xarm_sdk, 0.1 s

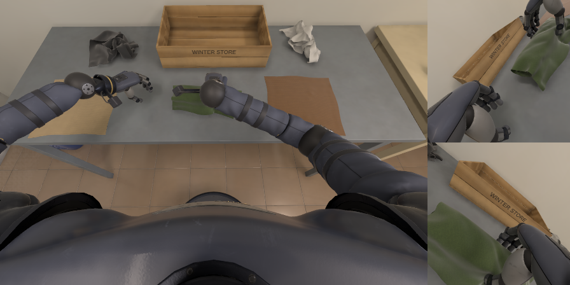R 554 10 72, 20 -1 -98, 98 -5 20, 60, tips 15 9 125, 21 84 125, 4 84 126, -12 82 122, -28 81 109. L 560 279 63, 19 -14 -97, -78 58 -23, 39, tips 15 -20 124, 21 -74 126, 4 -74 126, -13 -75 122, -27 -76 110. Base. Head 0 66. Camera 110 0 597, 41 0 -91, 0 -100 0
right.set_servo_cartesian([554.1, 10.2, 72.3, 168.2, 0.0, 87.1])
right.set_gripper_position(533)
right.move_thumb(15.4, 8.9, 124.6)
right.move_index(20.9, 84.0, 125.4)
right.move_middle(3.5, 84.2, 125.6)
right.move_ring(-12.5, 82.2, 121.9)
right.move_little(-27.6, 80.8, 109.0)
left.set_servo_cartesian([559.8, 278.9, 62.7, -166.6, -0.1, -126.4])
left.set_gripper_position(347)
left.move_thumb(14.8, -19.8, 124.2)
left.move_index(21.3, -73.9, 125.5)
left.move_middle(3.8, -74.0, 125.6)
left.move_ring(-12.9, -75.2, 121.7)
left.move_little(-27.2, -76.3, 109.5)
base.move(0.0, 0.0, 0.0)
head.move(0.1, 65.9)

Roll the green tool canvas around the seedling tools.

right.set_servo_cartesian([574.2, 11.5, 82.7, 161.2, -0.3, 88.1])
right.set_gripper_position(458)
right.move_thumb(15.3, 15.1, 124.4)
right.move_index(20.8, 81.0, 125.4)
right.move_middle(3.6, 83.1, 125.5)
right.move_ring(-12.0, 80.7, 121.7)
right.move_little(-27.6, 80.6, 109.0)
left.set_servo_cartesian([571.7, 280.1, 63.5, -167.3, 0.0, -128.4])
left.set_gripper_position(349)
left.move_thumb(14.9, -19.5, 124.2)
left.move_index(21.3, -74.0, 125.5)
left.move_ring(-12.9, -75.3, 121.7)
left.move_little(-27.1, -76.4, 109.5)
base.move(-0.1, 0.0, 0.0)
